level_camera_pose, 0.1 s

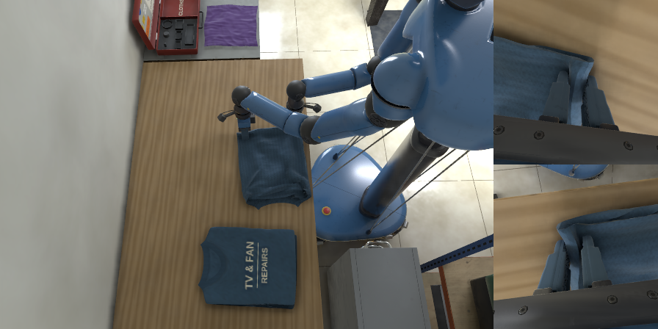R 150 1480 789, 2 98 -21, 9 -21 -97, 19. L -54 1481 770, 2 98 -21, -9 21 97, 20. Base. Camera 1499, -3 92 39, 100 3 0
R537870447502598479509479403019 L486870442502598479491521597020 B500500500

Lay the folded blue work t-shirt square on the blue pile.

R537871447502598479509479403009 L486871442502598479491521597010
